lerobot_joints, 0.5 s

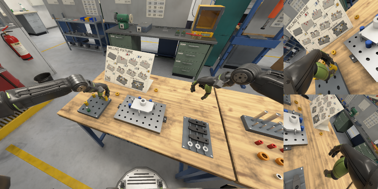R joints 92 76 -92 107 86 -53 7, 490 -333 166, 0 0 -100, 91 42 0, 52, tips 15 13 124, 23 80 125, 6 81 126, -10 40 66, -21 39 60. L joints 87 56 -98 101 66 -47 35, 542 233 91, -1 0 -100, -94 34 1, 14, tips 15 -33 124, 24 -62 125, 6 -62 125, -10 -41 58, -21 -40 53. Torso joints 460. Base. Head -1 46. Camera 103 -1 569, 69 -1 -72, -2 -100 0
{"right_j1.pos": 92.5, "right_j2.pos": 75.9, "right_j3.pos": -92.1, "right_j4.pos": 106.6, "right_j5.pos": 86.1, "right_j6.pos": -53.1, "right_j7.pos": 7.3, "right_grip.pos": 54, "right_thumb_x.pos": 14.6, "right_thumb_y.pos": 13.3, "right_thumb_z.pos": 124.3, "right_index_x.pos": 23.5, "right_index_y.pos": 80.2, "right_index_z.pos": 125.4, "right_middle_x.pos": 6.4, "right_middle_y.pos": 80.9, "right_middle_z.pos": 125.6, "right_ring_x.pos": -10.0, "right_ring_y.pos": 40.1, "right_ring_z.pos": 65.8, "right_little_x.pos": -21.1, "right_little_y.pos": 38.9, "right_little_z.pos": 59.7, "left_j1.pos": 86.6, "left_j2.pos": 56.3, "left_j3.pos": -98.4, "left_j4.pos": 101.0, "left_j5.pos": 65.8, "left_j6.pos": -47.4, "left_j7.pos": 34.7, "left_grip.pos": 15, "left_thumb_x.pos": 15.0, "left_thumb_y.pos": -32.9, "left_thumb_z.pos": 124.0, "left_index_x.pos": 24.0, "left_index_y.pos": -61.6, "left_index_z.pos": 125.2, "left_middle_x.pos": 6.1, "left_middle_y.pos": -62.2, "left_middle_z.pos": 125.3, "left_ring_x.pos": -9.9, "left_ring_y.pos": -41.2, "left_ring_z.pos": 58.4, "left_little_x.pos": -21.3, "left_little_y.pos": -39.9, "left_little_z.pos": 52.8, "t1.pos": 459.6, "forward.pos": 0.0, "left.pos": 0.0, "turn_left.pos": 0.0, "pan.pos": -1.0, "tilt.pos": 46.1}

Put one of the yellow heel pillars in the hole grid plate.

{"right_j1.pos": 92.4, "right_j2.pos": 76.0, "right_j3.pos": -92.1, "right_j4.pos": 106.7, "right_j5.pos": 86.0, "right_j6.pos": -53.0, "right_j7.pos": 7.3, "right_grip.pos": 54, "right_thumb_x.pos": 14.7, "right_thumb_y.pos": 12.9, "right_thumb_z.pos": 124.3, "right_index_x.pos": 23.2, "right_index_y.pos": 80.3, "right_index_z.pos": 125.3, "right_middle_x.pos": 6.4, "right_middle_y.pos": 80.8, "right_middle_z.pos": 125.5, "right_ring_x.pos": -10.0, "right_ring_y.pos": 39.8, "right_ring_z.pos": 65.4, "right_little_x.pos": -20.7, "right_little_y.pos": 38.7, "right_little_z.pos": 59.7, "left_j1.pos": 88.1, "left_j2.pos": 40.8, "left_j3.pos": -97.4, "left_j4.pos": 99.9, "left_j5.pos": 59.6, "left_j6.pos": -55.2, "left_j7.pos": 49.9, "left_grip.pos": 0, "left_thumb_x.pos": 16.1, "left_thumb_y.pos": -51.8, "left_thumb_z.pos": 118.0, "left_index_x.pos": 21.9, "left_index_y.pos": -51.8, "left_index_z.pos": 122.3, "left_middle_x.pos": 5.9, "left_middle_y.pos": -52.2, "left_middle_z.pos": 121.1, "left_ring_x.pos": -9.9, "left_ring_y.pos": -42.5, "left_ring_z.pos": 56.1, "left_little_x.pos": -21.2, "left_little_y.pos": -40.8, "left_little_z.pos": 51.4, "t1.pos": 460.2, "forward.pos": 0.0, "left.pos": 0.0, "turn_left.pos": 0.0, "pan.pos": -1.0, "tilt.pos": 46.1}
